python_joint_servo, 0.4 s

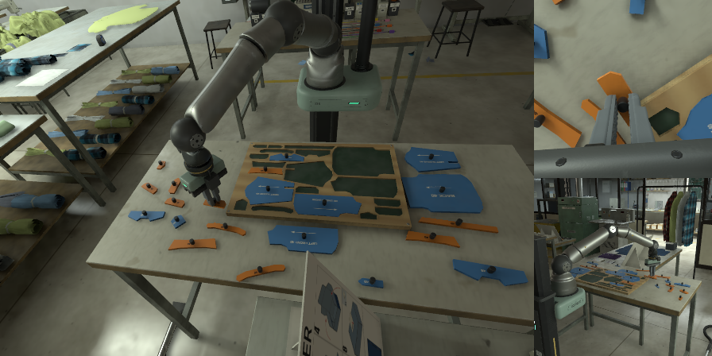R joints 14 61 -23 59 22 63 87, 659 -285 56, 0 -1 -100, -84 54 -1, 11. Torso joints 523. Base. Camera 1103 19 616, -68 -21 -71, -18 98 -12
arm.servo_j([0.243, 1.062, -0.397, 1.034, 0.382, 1.106, 1.519])
arm.gripper.move(0.011)
torso.move(0.523)
base.move(0.000, 0.000, 0.000)

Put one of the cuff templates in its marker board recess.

arm.servo_j([0.151, 0.912, -0.275, 1.253, 0.256, 1.006, 1.056])
arm.gripper.move(0.000)
